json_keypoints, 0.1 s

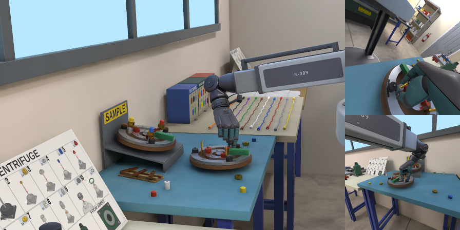R 485 -94 902, -1 2 -100, -50 87 3, 0, tips 16 36 122, 16 65 122, 7 32 70, -7 29 65, -17 31 57. Base. Camera 225 1530 1369, 27 -94 -21, -96 -27 -4
{"arm": {"points": [485.9, -96.9, 1022.3, 489.7, -102.6, 902.1, 479.8, -85.3, 902.6], "thumb": [15.6, 36.0, 121.6], "index": [16.0, 65.4, 122.3], "middle": [6.8, 32.2, 70.0], "ring": [-7.3, 28.6, 64.8], "little": [-16.7, 30.7, 56.6]}, "base": [0.0, 0.0, 0.000]}

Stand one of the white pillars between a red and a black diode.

{"arm": {"points": [485.8, -97.0, 1022.4, 489.8, -102.7, 902.1, 479.7, -85.1, 902.7], "thumb": [15.6, 34.7, 121.6], "index": [16.0, 67.1, 122.3], "middle": [6.8, 32.2, 69.8], "ring": [-7.4, 28.6, 65.0], "little": [-16.5, 30.4, 57.6]}, "base": [0.0, 0.1, 0.000]}
